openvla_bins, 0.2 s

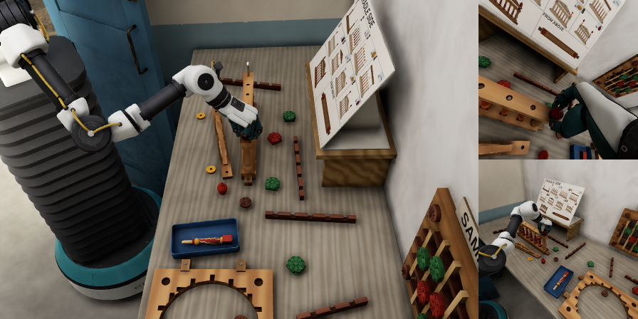R 19 -77 1217, 6 66 75, 98 10 -17, 21, tips 15 27 124, 24 63 126, 6 64 126, -10 41 59, -21 40 54. Base. Camera 1024, -6 -68 -73

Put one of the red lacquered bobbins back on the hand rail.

128 127 127 128 128 128 18 128 128 128 128 128 128 128 128 128 128 128 128 128 128 128 128 128 128
